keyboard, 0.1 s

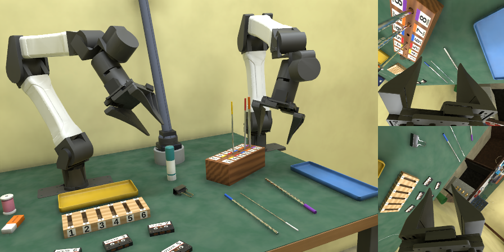R -95 172 753, 51 76 -40, 82 -58 -6, 41. L 216 245 864, -33 92 -19, 88 23 -43, 75. Camera 1137, -1 23 97, 100 6 0

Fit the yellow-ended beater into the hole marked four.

R> d12 r3 w13 k2 q3 j1 x4
